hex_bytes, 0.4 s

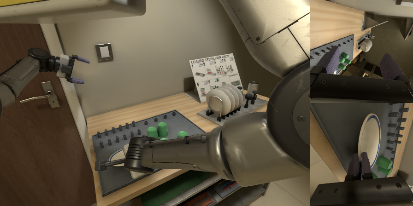R -98 405 368, -29 76 58, -33 -65 69, 6. L -353 165 711, 76 45 48, 44 -89 14, 94. Base. Camera 474, -3 45 89, 100 6 0

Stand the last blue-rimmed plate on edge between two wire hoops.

58FAD45BD87372993FFFF800800800800800800000800800800
